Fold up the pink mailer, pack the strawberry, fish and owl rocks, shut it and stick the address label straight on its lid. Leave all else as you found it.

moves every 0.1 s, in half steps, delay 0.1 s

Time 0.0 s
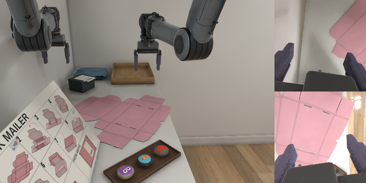C523 R514579501500600500600500507094e544532416 L405574508500600500600500507094e423527420

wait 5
R484504466500500500460 L525508471500500500460e522514476
R471510432500500500460 L552516442500500500460
R468516414500500500460 L563524427500500500460
R470512426500500500500 L562520433500500500460
R480506457500500500460 L561516435500500500460
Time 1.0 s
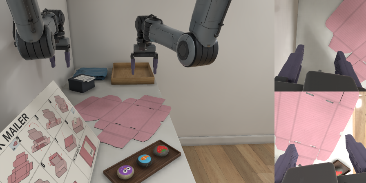C523 R509581489500600500600500506083e546535407 L414577498500600500600500507054e429532410

R493502484498500499460 L562518433498500499460
R501500498497500501460 L562520433498500499460
R499498502499500502460 L556518440500500500460
L535510462500500500472
L511502488
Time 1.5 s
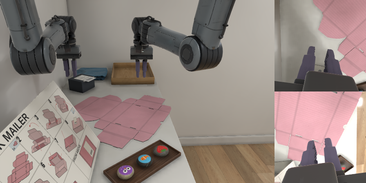C523 R507582483500600500600500507004e547535403 L432582479499600500600501506014e435537389

R501500503 L499500502
hold
hold
hold
hold
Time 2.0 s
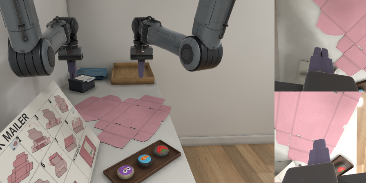C523 R507582483500600500600500506000e547535403 L432582479500600500600500507000e435536389

hold
B500498502
B501493508
B503486516
B506478524
B507471532
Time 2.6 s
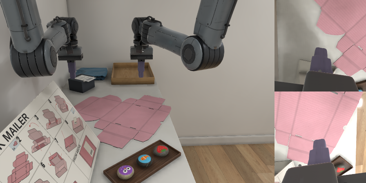C523 R507582485500600500600500510000e551535407 L432582477500600500599500510000e440536388

B509464539
B510458547
L502500501 B512453553
B514448558
B516443564
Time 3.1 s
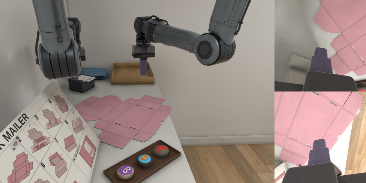C523 R509582493500600500596500527000e568535426 L437582473500600500596500527000e462536387

B517439568
B517437571
B518435573
B519433575
B519432576
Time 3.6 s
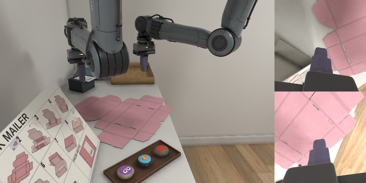C523 R510582508500600500586500552000e584535459 L446582469500600500585500552000e494536392

B519433575
B518435574
B518437572
B517439569
B515442564
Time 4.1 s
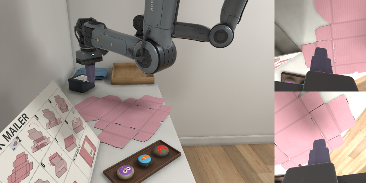C523 R506582522500600500567500574000e591535496 L456582467500600500567500574000e523536406

B514447560
B513452554
L498500499500500500500 B511457548
L500500500 B509463541
B507470534
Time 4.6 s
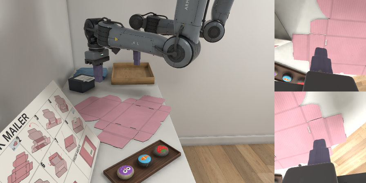C523 R501582531500600500552500586000e591535519 L463582467500600500551500586000e538536419

B505477527
B504484518
B502491510
hold
hold
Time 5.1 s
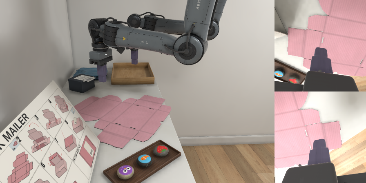C523 R498582535500600500543500590000e589535530 L466582468500600500543500590000e546536426

hold
hold
hold
hold
R500504500 L500504500
R500516500e500516500 L500516500e500516500
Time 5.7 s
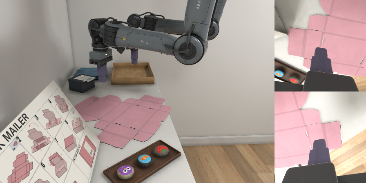C523 R499582535500600500544500590000e589535530 L466582467500600500543500590000e546536426

R500532500e500534500 L500532500e500534500
R500544500e500542500 L501544498e500542500
R500548500e500540500 L500548500e499540497
R500546500e500540500 L500546500e499540497
R500536500e500540500 L500538500e500540500
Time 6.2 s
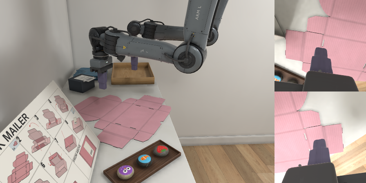C523 R499593535500600500544500590000e589546530 L466593467500600500543500590000e546547426

R500522500e500536500 L500522500e500536504
hold
hold
hold
hold
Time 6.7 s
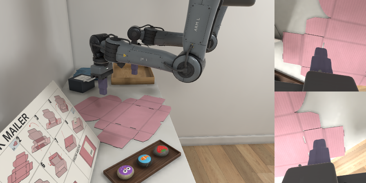C523 R499597535500600500544500590000e589550530 L466596467500600500543500590000e546551426

hold
R492542486 L494544494
R481584472 L491586488
R479598468 L491600484
R480598473 L490600490
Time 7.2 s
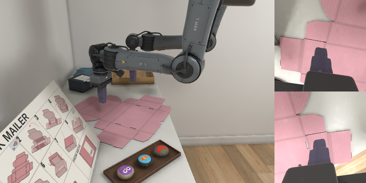C523 R496608531501600500543500590000e587550530 L465609466500600500543500590000e544551424

R487600482 L492600493
R495598488 L497594496
R498570495 L499566497
R498538499 L500536500
R497522501 L499522502
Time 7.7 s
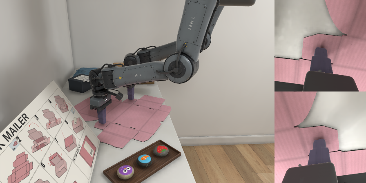C523 R494632527500600500544500590000e579548529 L463632464500600500543500590000e538551421

R500520500 L500520500
R500514500 L500514500
hold
hold
R503510499 L500510500
R503508504 L501508503
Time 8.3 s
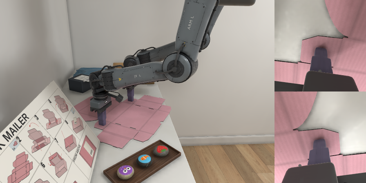C523 R494633527500600500544500590000e579548529 L463633464500600500543500590000e538551421

R507508520 L506508519
R513508539 L513508539
R519508554 L519508554
R523508554 L523508554
R520508550 L522508551
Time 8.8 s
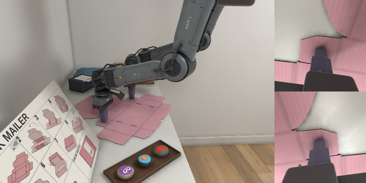C523 R496633536500600499543501590000e582549531 L465633473500600499543501590000e536550424

R520508550 L519508552
R521508553 L521508553
R523508554 L523508554
R524508552 L522508551
R520508547 L521508548
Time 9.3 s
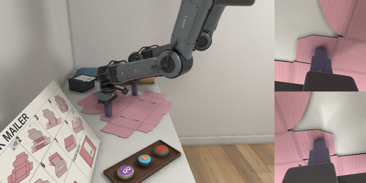C523 R499633549500600499543501590000e585549535 L469633486500600500543501590000e534549430

R515508531 L517508532
hold
R507508504
hold
R507502504 L506502501
R510478508 L504478497
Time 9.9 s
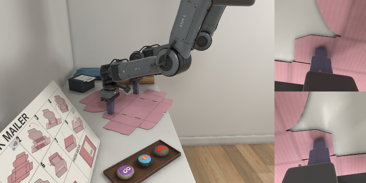C523 R501633553500600499543501590000e585549536 L470633490500600500543500590000e534549432

R510456515 L498454487
R512478536 L478462461
R522516555 L465490435
R518530542 L466516433
R506526515 L471530445
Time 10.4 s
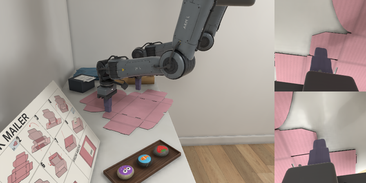C523 R505631562500600500544500590000e588550538 L466627480500600500543500590000e536550427

R499522502 L482530467
R500520500 L494526490
R500514500 L500524500
L498520499
L498514499
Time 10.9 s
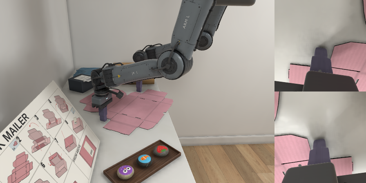C523 R505634562500600500543500590000e587549538 L463634474500600500544500590000e534550426

hold
hold
Le489498496
Le481498489
Le475496487
Le472496485
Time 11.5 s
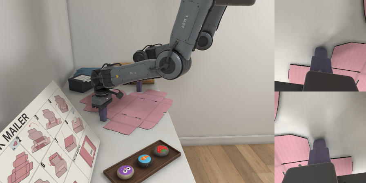C523 R505634562500600500543500590000e587549538 L463634474500600500543500590000e532549425

Le467494484
Le470494488
Re498496520 L498516499
Re497496530
Re494494531
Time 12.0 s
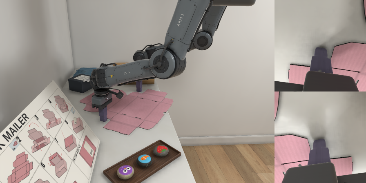C523 R505634562500600500544500590000e587549541 L463634474500600500543500590000e527548421

Re493494533
R499514497e493494530 L501514503
R494508485e492496514 L506508515
R488500475 L512500525
R489488474 L513488526
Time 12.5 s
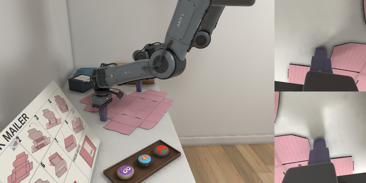C523 R504634560500600500544500590000e586548546 L464634477500600500543500590000e528549422

R497476489 L506476510
R495468488 L505468512
R492464486 L507464516
R490466481 L510466519
R493478484 L507478516
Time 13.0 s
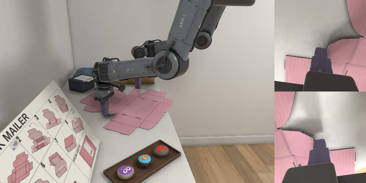C523 R503625558500600500544499590000e587549542 L465625479499600499543501590000e531549424

R506510510 L496510491
R517542532 L485542469
R513550526 L488550473
R502540508 L496540491
R495522493 L505520507
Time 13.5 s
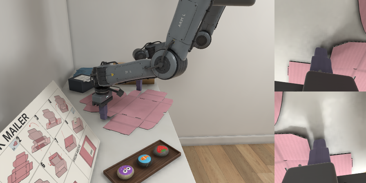C523 R505634562500600500543500590000e587548546 L463634475500600500543500590000e528548422

R492502482496500503500 L509502516504500497500
R491488479484500507500 L508490518516500491500
R490472481472500514500 L507472520528500486500
R488460475466500516500 L512460525534500484500
R484454466465500517500 L517454535535500483500
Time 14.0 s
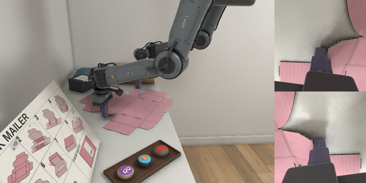C523 R503628557491598482543520588000e585549538 L465628480509598518542480588000e533549429

R477456451465500517500 L526456548534500484500
R472466439469500515500 L530464562531500485500e511488563
R469484433482498508500 L532484566518500492500
R469504433 L531504565506500497500
R472526439 L533526561
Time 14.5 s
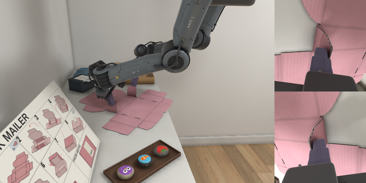C523 R495622541482591462539542582000e578547526 L473622496518591538539457582000e537547441

R477540451 L526540553
R484542466 L517544535
R489538478 L509538521
R496526491 L504526509
R500506500503500499500 L502504501496500503500
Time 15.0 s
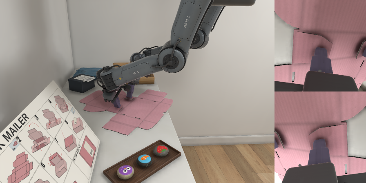C523 R491631532482591462539542582000e577547529 L477631504518591538539457582000e534547440

R503466504515496494500 L500466496486504508500
R508428511526492489500 L498430487474508513500
R518418521532492488500 L493418471471510516500
R534430537533490486500 L491430450471510516500
R555454546531490485500 L498454428471510516500
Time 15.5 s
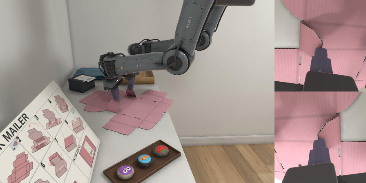C523 R495615537492598483536519591000e584549527 L476615498509598517549481585000e540549437

R572476548530492487500 L508476415471508516500
R583496544521494491500 L517496407478506511500
R588510544513496493500 L522510402487504507500
R587520550506498497500 L515520401494502503500
R583526557 L507526401
